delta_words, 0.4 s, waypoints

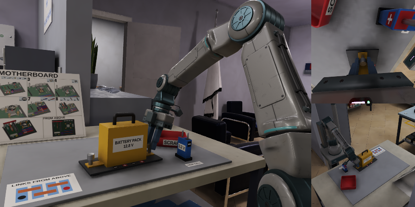R -4 236 731, -23 95 -20, 65 0 -76, 23. Base. Camera 289, 1 12 99, 100 -6 0

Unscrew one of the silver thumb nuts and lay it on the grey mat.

R right 0 tipaway 0 close 7 B500500500
